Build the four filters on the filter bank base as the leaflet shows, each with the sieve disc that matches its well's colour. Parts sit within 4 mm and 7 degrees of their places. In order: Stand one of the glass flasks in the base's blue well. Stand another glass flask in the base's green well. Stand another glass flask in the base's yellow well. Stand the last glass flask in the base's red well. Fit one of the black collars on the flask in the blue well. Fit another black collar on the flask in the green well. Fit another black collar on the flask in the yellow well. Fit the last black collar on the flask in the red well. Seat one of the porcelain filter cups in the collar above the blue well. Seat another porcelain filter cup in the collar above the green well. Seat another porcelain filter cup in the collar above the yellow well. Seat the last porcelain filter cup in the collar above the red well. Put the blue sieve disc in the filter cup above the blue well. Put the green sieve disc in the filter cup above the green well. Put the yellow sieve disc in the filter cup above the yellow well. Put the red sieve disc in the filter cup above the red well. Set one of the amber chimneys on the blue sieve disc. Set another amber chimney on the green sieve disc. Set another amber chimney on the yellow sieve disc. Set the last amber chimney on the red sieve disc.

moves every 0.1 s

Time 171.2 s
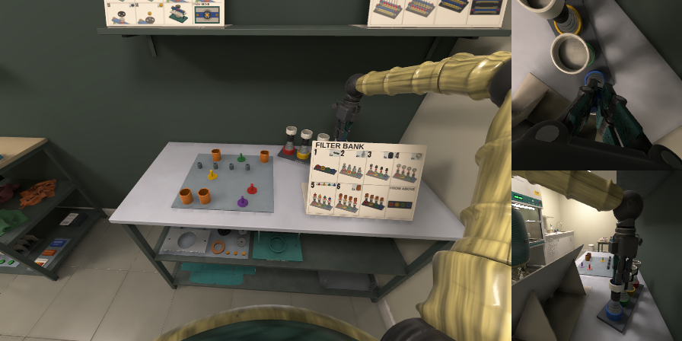C539 R605613454500600500593500537011e628521341 E487540

R500491499
R499484500
R494477500
R487474501
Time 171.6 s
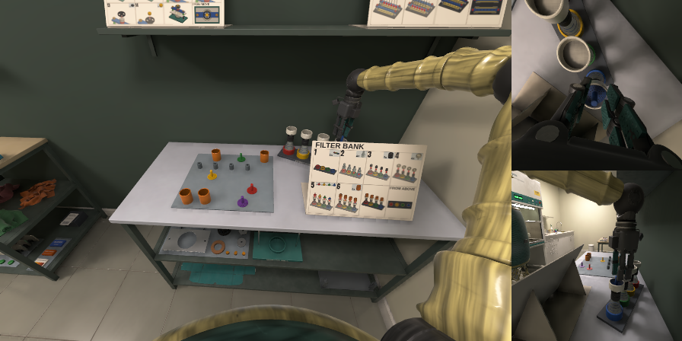C539 R604607454500600500593500537029e627519340 E487540

R472480503
R457489504e480492510
R449498505e476494513
R448504506e473496515
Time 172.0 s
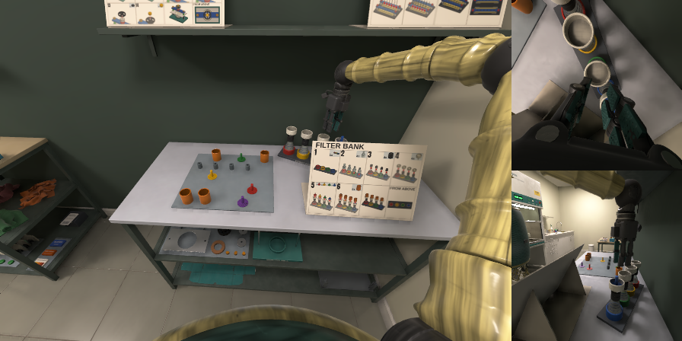C539 R589602456500600500593500537029e620515343 E487540

R447506505e472498516
R446506505e472499516
R447507505e470499516
R448507506e469500516
